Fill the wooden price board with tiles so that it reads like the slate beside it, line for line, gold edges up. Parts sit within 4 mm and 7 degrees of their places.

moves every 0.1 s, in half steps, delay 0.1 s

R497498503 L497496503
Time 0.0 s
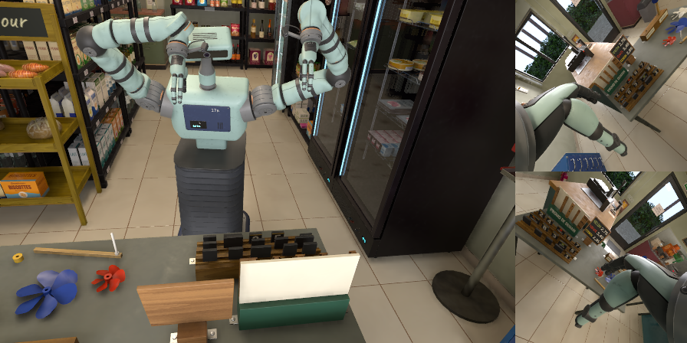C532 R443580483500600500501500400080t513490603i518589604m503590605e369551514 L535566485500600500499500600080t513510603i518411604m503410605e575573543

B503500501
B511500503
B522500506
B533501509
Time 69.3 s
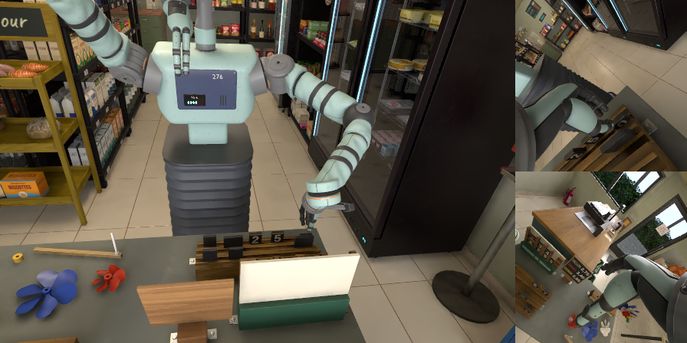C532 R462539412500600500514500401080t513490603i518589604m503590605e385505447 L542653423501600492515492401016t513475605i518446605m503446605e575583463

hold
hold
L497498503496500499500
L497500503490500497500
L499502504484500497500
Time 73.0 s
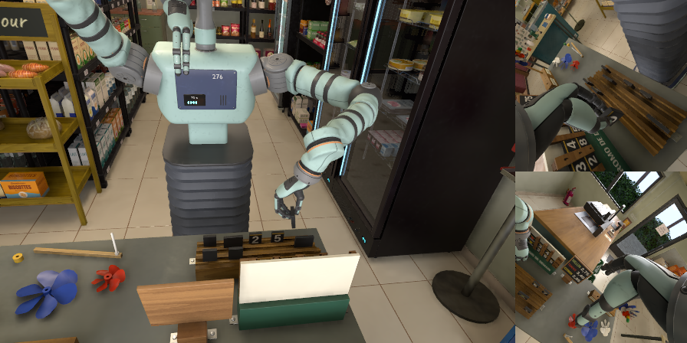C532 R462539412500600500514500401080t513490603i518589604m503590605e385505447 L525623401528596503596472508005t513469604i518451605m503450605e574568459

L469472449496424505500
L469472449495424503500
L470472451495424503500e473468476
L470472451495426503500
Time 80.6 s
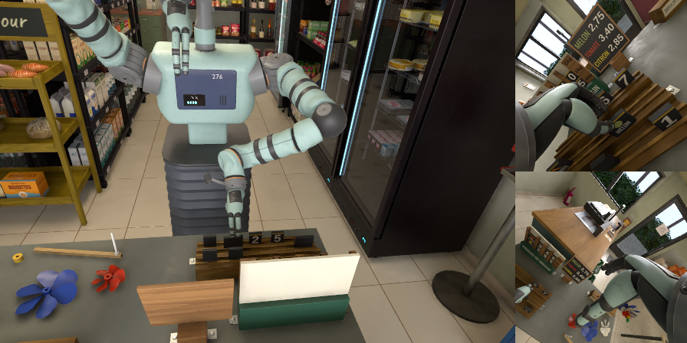C532 R462539412500600500514500401080t513490603i518589604m503590605e385505447 L489653412504598481483520597019t513477605i518445605m503445605e548578441

L502518501t500495500i500505500m500505500e505530509
Lt500495500i500505500m500505500
Lt500498500i500502500m500501500
L499494502t501494498i500503498m500501499
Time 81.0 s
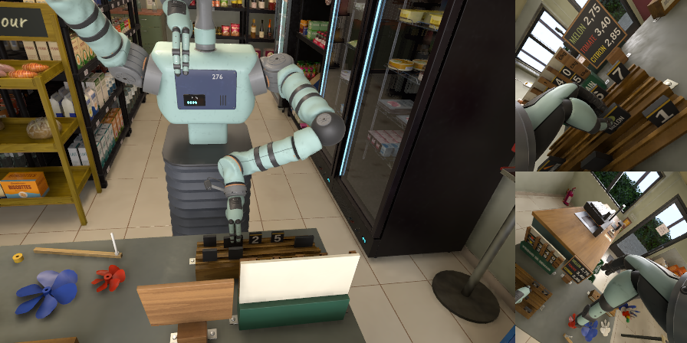C532 R462539412500600500514500401080t513490603i518589604m503590605e385505447 L489657412504598481482519596008t513471605i518451606m503451605e549584443

L499480502t501490496i500505497m501502498
L500460503t501489496i500506497
L500432503m500504498e511456496
L503410500m500504499e515438497
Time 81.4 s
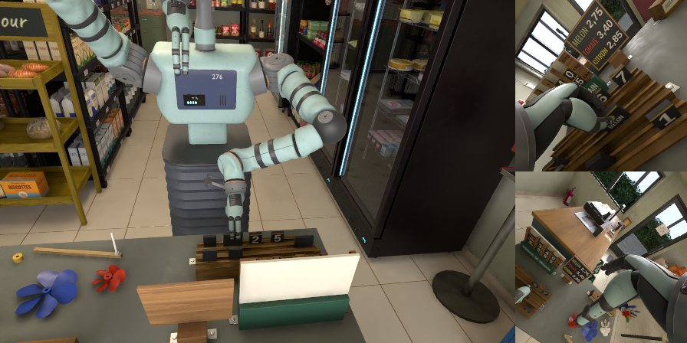C532 R462539412500600500514500401080t513490603i518589604m503590605e385505447 L489653412504598481482520596005t513469604i518452605m504451605e550581443

L522404489e532428508
L543412478e549426522
L564432464503502500500e562436537
L580450454e568450549
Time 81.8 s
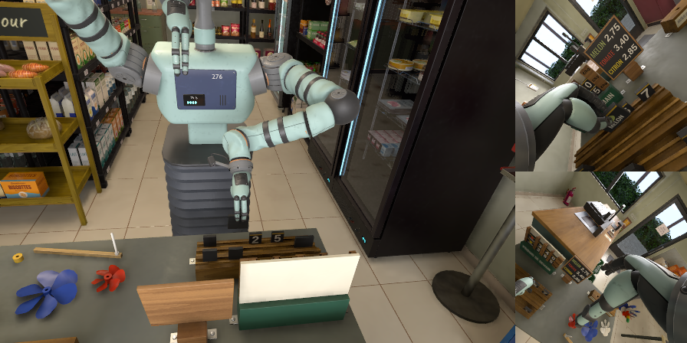C532 R462539412500600500514500401080t513490603i518589604m503590605e385505447 L494634409504598481482519596005t513469604i518452604m504451605e557566445

L586458451502502501500e564458554
L587460452503502500500
L587460452503500500500
L584458452502500501500
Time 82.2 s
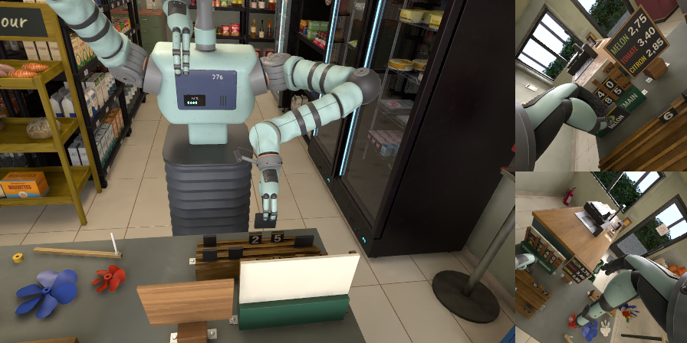C532 R462539412500600500514500401080t513490603i518589604m503590605e385506447 L512624398503599483484517597005t513469604i518452604m504451605e571556456

L584460452503502500500
L584460452
L584460452503502500500
L581462450
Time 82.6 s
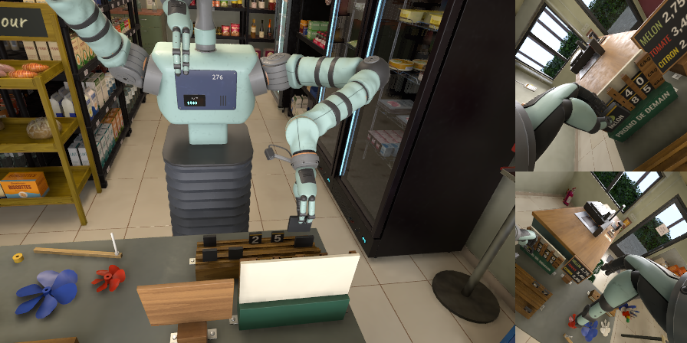C532 R462539412500600500514500401080t513490603i518589604m503590605e385505447 L532616387502599486484515598005t513469604i518452604m504451605e578551466

L568474447e495492496
L549488445501500498500
L527500450
L510508465
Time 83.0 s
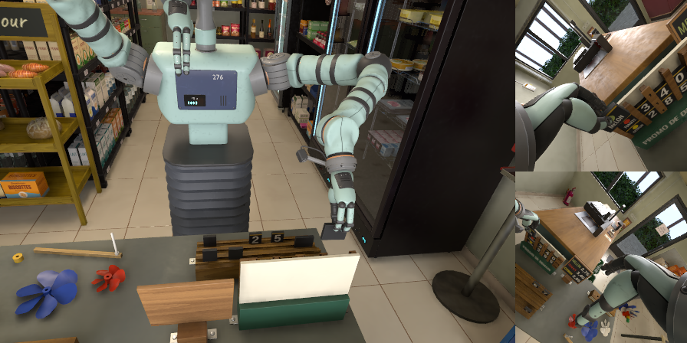C532 R462539412500600500514500401080t513490603i518589604m503590605e385505447 L547611375502599488485513598005t513469604i518452604m504451605e578549466

L499506482
L497500495
hold
hold
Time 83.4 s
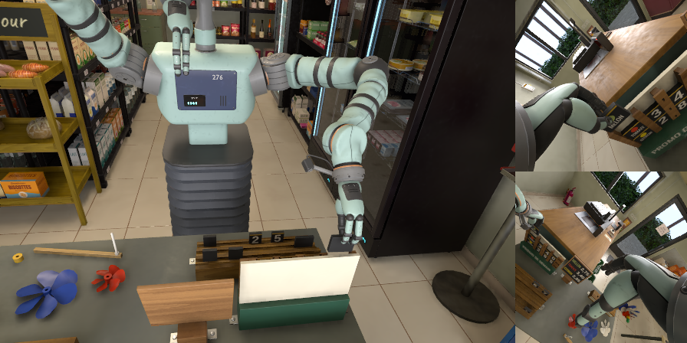C532 R462539412500600500514500401080t513490603i518589604m503590605e385505447 L549612369502599488485513598005t513469604i518452604m504451605e576551463

L497498503500502500500
hold
L499496502500500500500
hold
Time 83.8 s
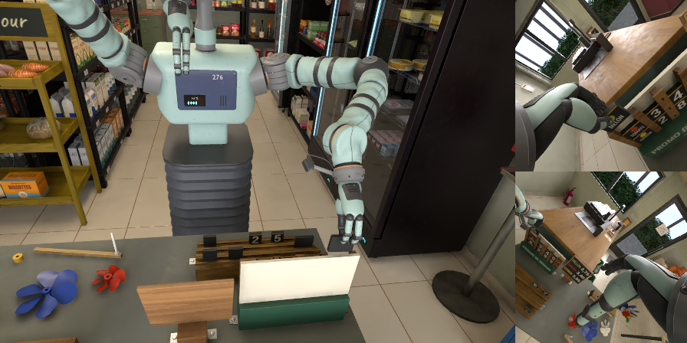C532 R462539412500600500514500401080t513490603i518589604m503590605e385505447 L549613369502599488486513598005t513469604i518452604m504451605e576551463

L497500497501500496500
L497504495502498491500
L498510496501498493500
L497518500t501493498i499504499
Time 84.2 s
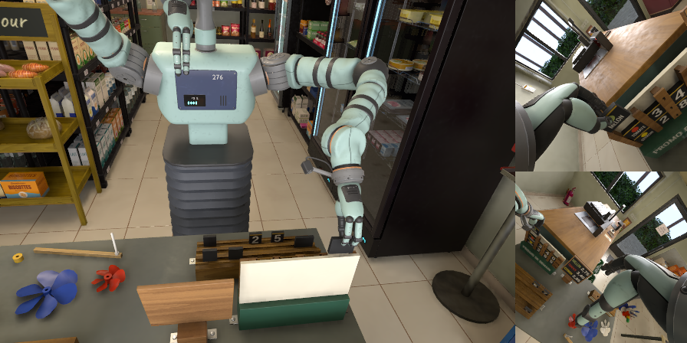C532 R462539412500600500514500401080t513490603i518589604m503590605e385505447 L549613368505599488485512598005t513469604i518452604m504451605e575552461

L497520503t500498500i500501500m500501500
L497518503t500501500i500499500m500499500
L499510502t500501500m500498500
Lt500502500i500498500m500498500
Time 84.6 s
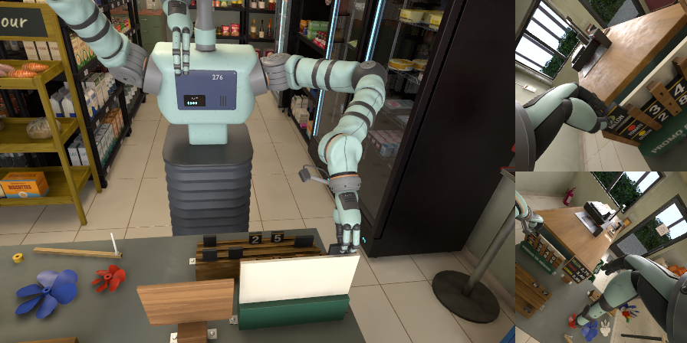C532 R462539412500600500514500401080t513490603i518589604m503590605e385505447 L549618368506599488485512598007t513471605i518451605m504451605e574554460

Lt500502500i500497500m500497500
Lt500505500i500494500m500494500
Lt500505500
hold
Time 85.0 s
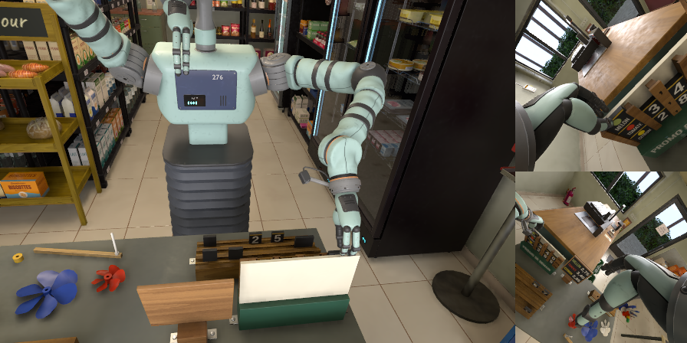C532 R462539412500600500514500401080t513490603i518589604m503590605e385505447 L549619368506599488485512598013t513473604i518448605m504448605e574555460

Lt500503500
Li500499501
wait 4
L496496502
hold
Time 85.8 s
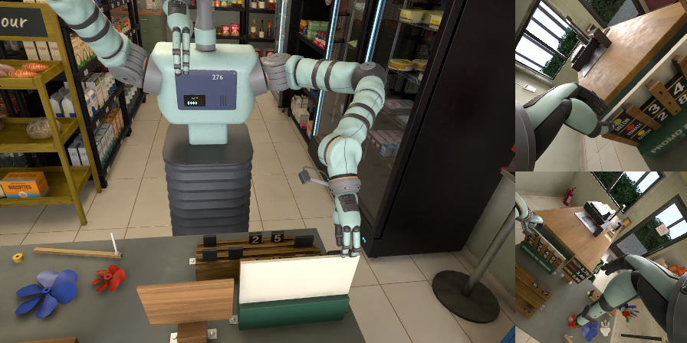C532 R462539412500600500514500401080t513490603i518589604m503590605e385505447 L549619368506599488485512598021t513478604i518444606m504444605e574555460

hold
hold
L497480503500502500500
L494466508500506500500
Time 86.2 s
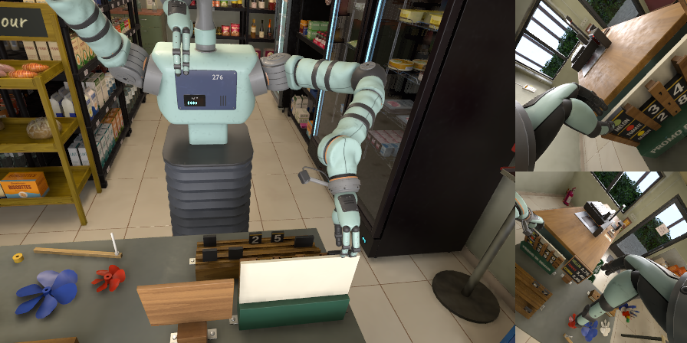C532 R462539412500600500514500401080t513490603i518589604m503590605e385505447 L549618368506599488486512598021t513478604i518444606m504444605e574555460

L479470527500528500500
L465480544502550501500t500499500i500501500m500501500
L459498551504564501500e519490531
L457514553503574500500
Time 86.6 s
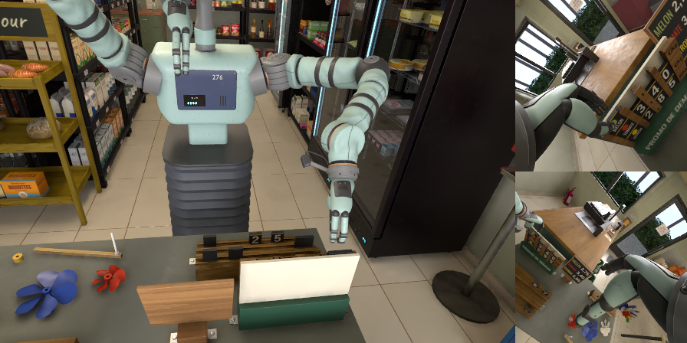C532 R462539412500600500514500401080t513490603i518589604m503590605e385505447 L543614375503599488512511599021t513477604i518444606m504444605e577552465

L460522550503576500500
L461526548504576501500
L461528546504576501500
L461528546503578500500
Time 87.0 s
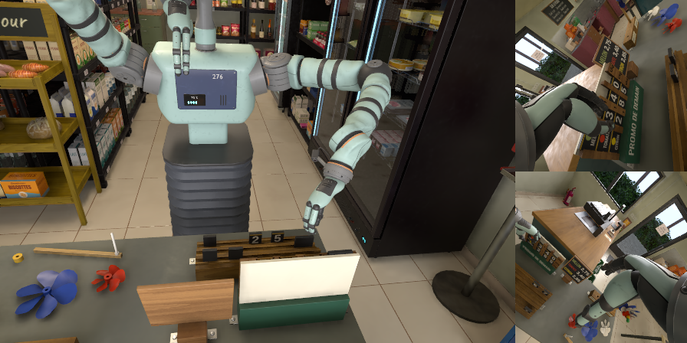C532 R462539412500600500514500401080t513490603i518589604m503590605e385505447 L535619385498600491564509577019t513477604i518445606m504445605e581555469

L460528547503578500500
L458528549503576500500
L458528549504576498500
L460528547503576497500
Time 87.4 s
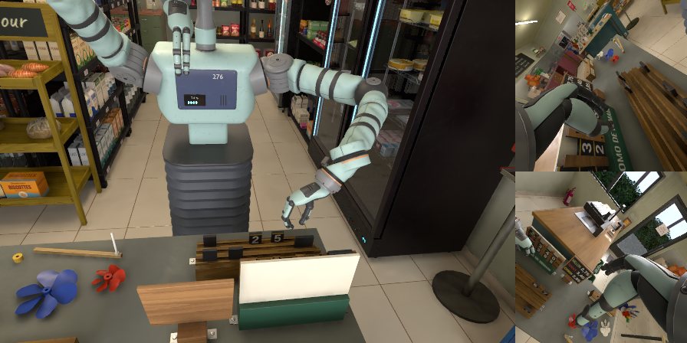C532 R462539412500600500514500401080t513490603i518589604m503590605e385505447 L526626395495600495596507529019t513477604i518445606m504445605e581567467

L458528546503576497500e467526461
L458528546503576497500e463520457
L460528547503576497500e461522459
L460528547500576497500e460522460
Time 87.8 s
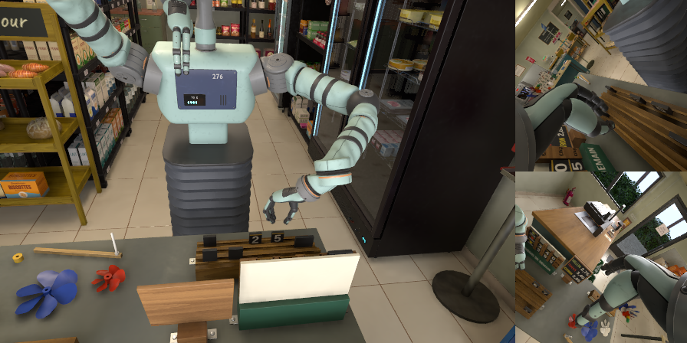C532 R462539412500600500514500401080t513490603i518589604m503590605e385505447 L518633406495600500596505471019t513477604i518445606m504445605e574573460

L460526547500576497500e456518462
L460526547499574494500
L461528546498574496500
L465532544500572497500
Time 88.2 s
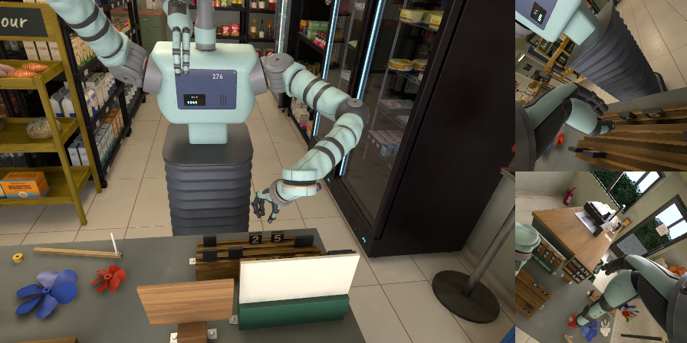C532 R462539412500600500514500401080t513490603i518589604m503590605e385505447 L509640416498600501563502423019t513477604i518445606m504445605e566577452

L474542533500562497500
L485552519497552497500
L494546508498538499500
L497534503498524499500
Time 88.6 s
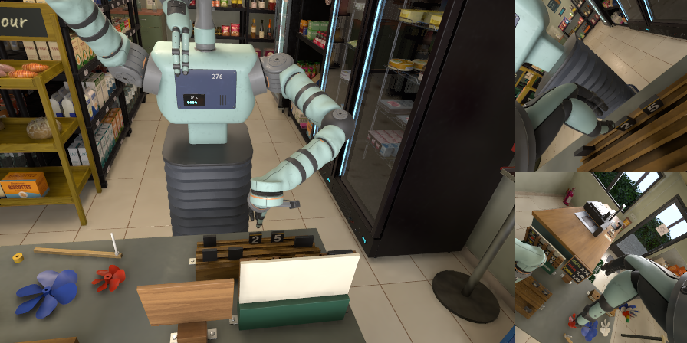C532 R462539412500600500514500401080t513490603i518589604m503590605e385505447 L505650421499600500523500403019t513477604i518445606m504445605e556583447

L500520503498512499500
L500506503
hold
L499496502500500500500
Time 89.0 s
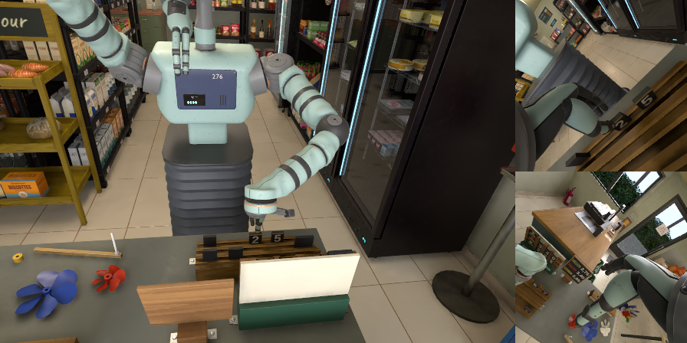C532 R462539412500600500514500401080t513490603i518589604m503590605e385505447 L505654421500600500515500401019t513477604i518445606m504445605e553587446

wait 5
L500498503
hold
hold
L500512503
L500528503t500498500i500504500m500503500
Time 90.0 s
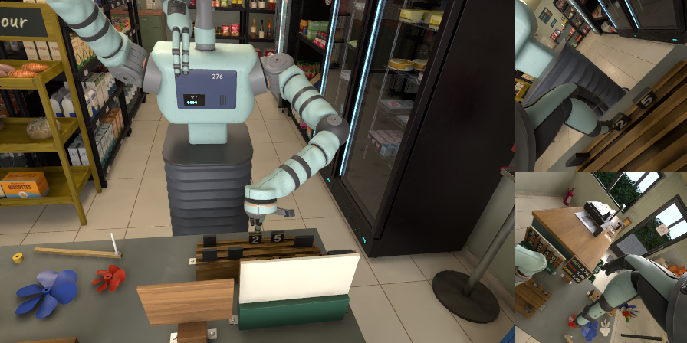C532 R462539412500600500514500401080t513490603i518589604m503590605e385505447 L505654421500600500515500401019t513477604i518445606m504445605e553587446

L497532503500502500500t500495500i500506500m500505500
L497528503i500507500m500505500
L499516504t500496500i500506500m500505500
L500504503t500496500m500505500
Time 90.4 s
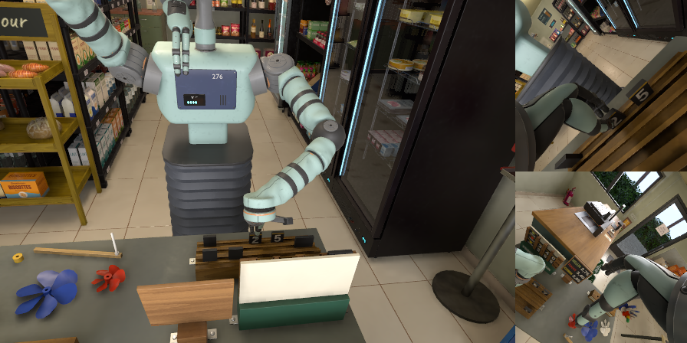C532 R462539412500600500514500401080t513490603i518589604m503590605e385505447 L504661422500600501514501401012t513473604i518449606m504449605e551591446

Lt500496500
L499494502t500497499i499504498m500500499
L500480503500498500500t500493497i499506497m500501498
L500462503500494500500t501490496i499508497m500502498
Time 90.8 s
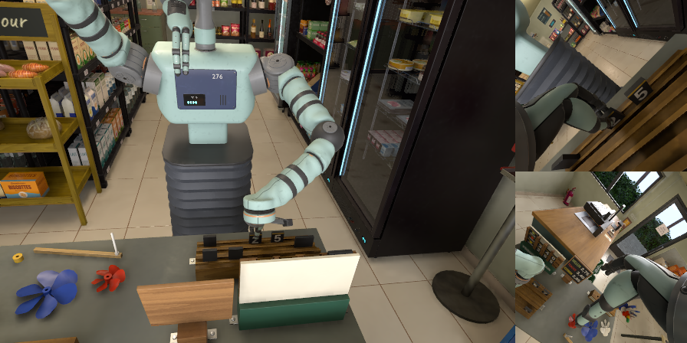C532 R462539412500600500514500401080t513490603i518589604m503590605e385505447 L504662422500600500514500401007t513472605i518452606m504452606e551592446

L499434502500490500500
L500410500500484500500m500503499e527438496
L505400494500470500500
L511406483500454500500
